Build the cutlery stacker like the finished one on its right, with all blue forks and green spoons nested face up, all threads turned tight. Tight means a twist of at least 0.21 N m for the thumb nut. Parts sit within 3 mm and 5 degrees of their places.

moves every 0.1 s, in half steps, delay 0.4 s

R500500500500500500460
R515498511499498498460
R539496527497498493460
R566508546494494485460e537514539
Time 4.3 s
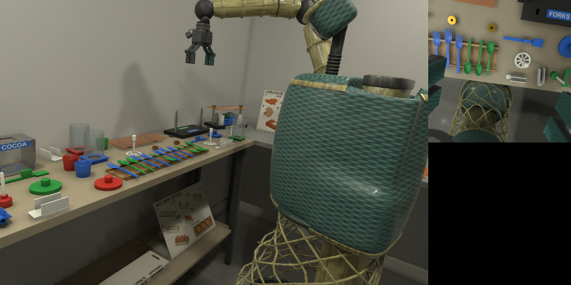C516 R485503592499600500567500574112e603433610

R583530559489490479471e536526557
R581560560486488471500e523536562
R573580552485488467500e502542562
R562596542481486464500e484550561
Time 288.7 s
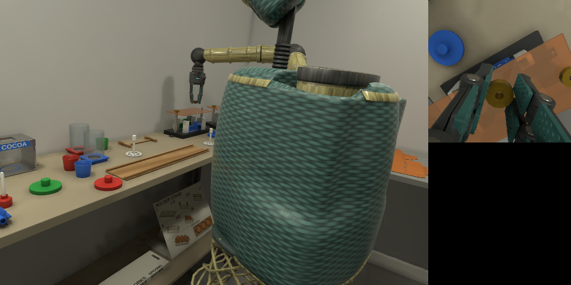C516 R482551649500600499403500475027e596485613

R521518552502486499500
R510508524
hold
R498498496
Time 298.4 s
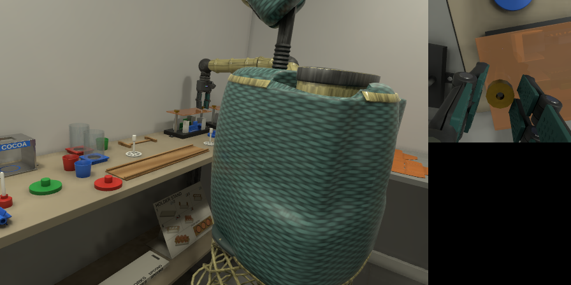C516 R490564683500600500419500442036e592498619

R499500498500524500500
R499500498500566500500e497490497
R499500498502594499500
R499500498502604499500e494484496
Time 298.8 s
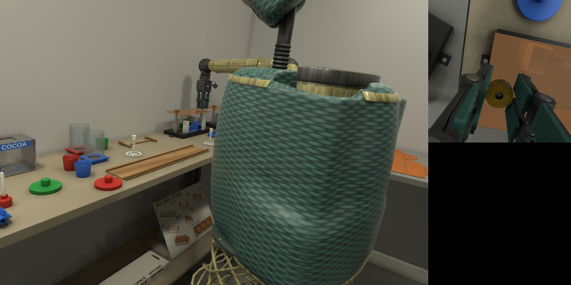C516 R490563683500600500437500422027e592500620

R500500500499604498500
R500500500499604498500
R500500500501604497500e493482492
R502500499501604497500
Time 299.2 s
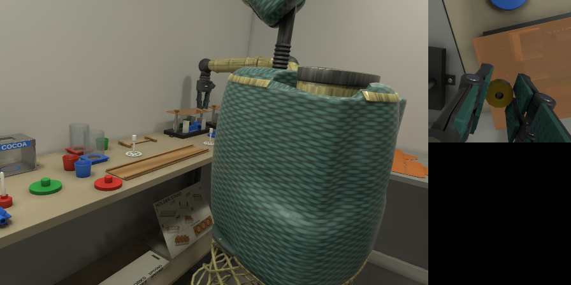C516 R490563683500600500407500463027e591497619

R502500499501604497500
R502500499501606497500e489478489
R502500499501604497500
R504500498499604498500
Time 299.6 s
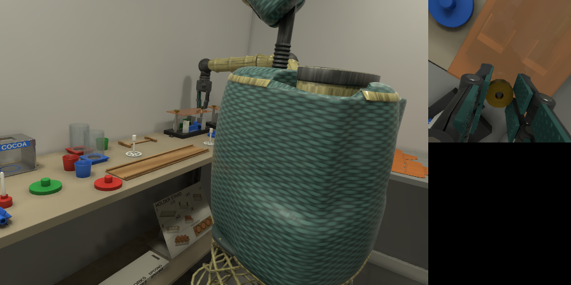C516 R490563683500600500408500539027e590494618

R504500498499606498500e489478489
R504500498499608498500
R504500498499608498500e484474487
R504500498501608497500
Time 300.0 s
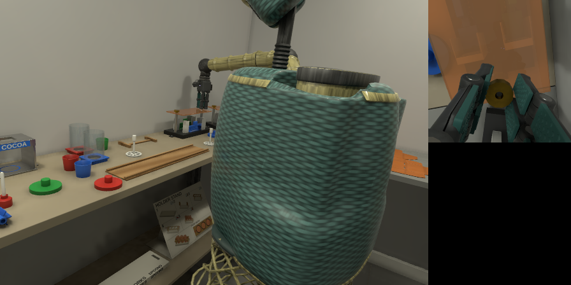C516 R490563683500600500462500593027e588489615

R503500497501608497500e481474486
R505500496499608498500
R505502496499610498500
R505502496498608496500e474472483
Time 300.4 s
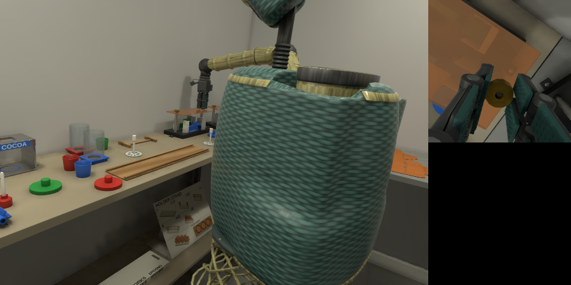C516 R490563683499600500541500591027e585483613

R503502497498608496500
R505502496498612496500
R505502496498614496500e465470478
R503502497498614496500
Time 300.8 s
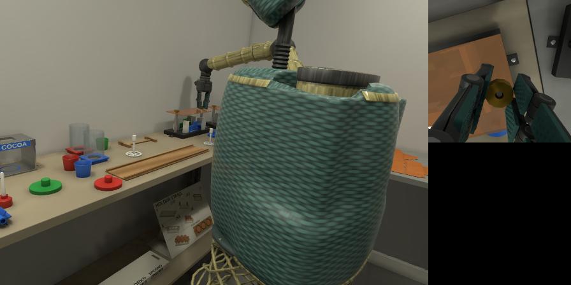C516 R490563683499600500595501533027e581477609

R503502497498614496500e460472475
R503502497500614496500
R503502497500614496500e453472470
R503502497499616498500
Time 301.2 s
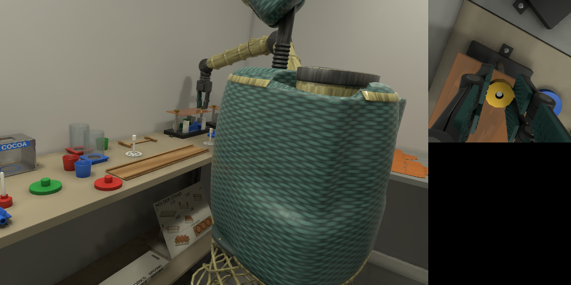C516 R490564683499600500587501451026e575471605

R503502497499618498500e446476468
R503502497498620496500
R503502497498614496500e441484468
R503502497498574496500
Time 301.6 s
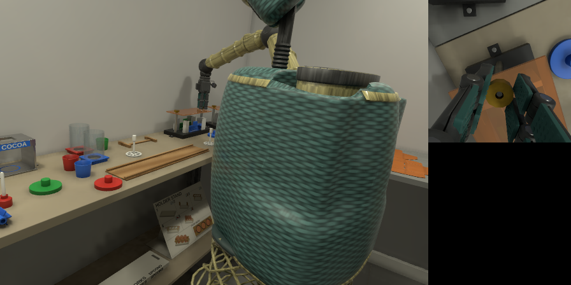C516 R490563683499600500521500402026e566465599

R503502497499528498500
hold
R504502498499500498500
R504502498499500498510
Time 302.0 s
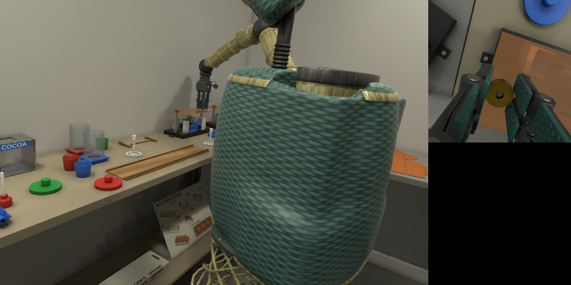C516 R490563683499600500441500419026e554460592

hold
hold
R499498498
R497498497500494500500
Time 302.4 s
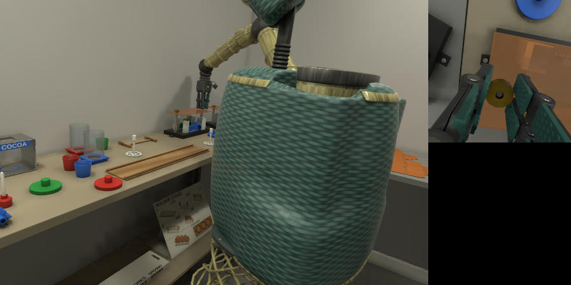C516 R490563683499600500436500423026e552460591

R497498497500454500500
R499498498500408500500e546514527
R503500501500384500500
R503500501500380500500e557524535
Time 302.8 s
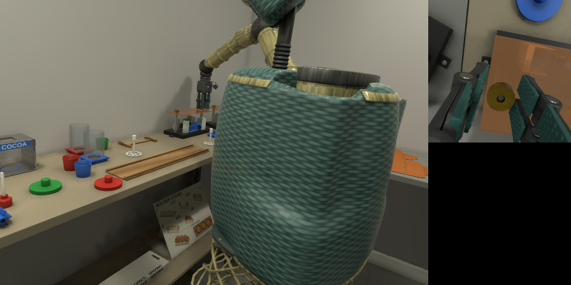C516 R491564683500600500437500423037e552460591

R499500498498380501500
R497498499498382501500
R500500500498384501500e544530529
R500500500499386503500
